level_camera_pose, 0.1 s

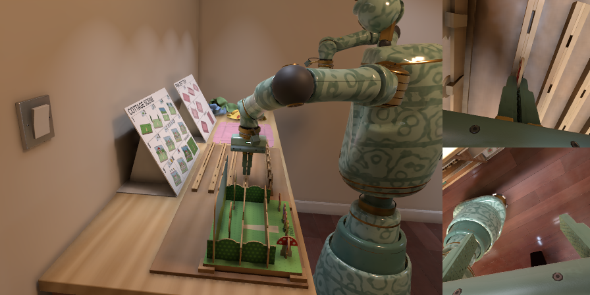R 486 229 1525, 1 100 0, 39 0 92, 110. L 99 413 981, 0 100 0, -99 0 10, 2. Base. Camera 461, 1 32 95, 100 -3 0
R621557631501600500539500592110 L525603495500600500401500510002 B500500500

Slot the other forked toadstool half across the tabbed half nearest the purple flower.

L525602495500600500401500510000
